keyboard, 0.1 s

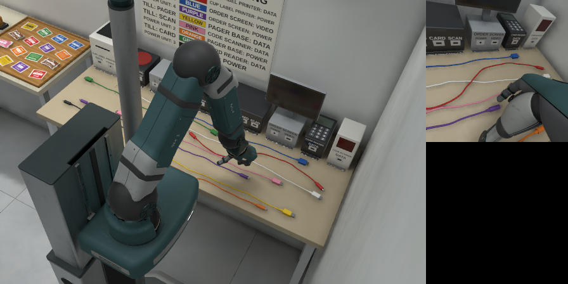R 141 1105 916, -34 92 20, 93 29 24, 58, tips 15 -4 124, 15 94 125, 6 44 74. Base. Camera 2039, 5 74 67, 100 -6 0

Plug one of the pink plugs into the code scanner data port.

> d7 f1 s1 k1 e6 j3 x12 index 0 -3 0
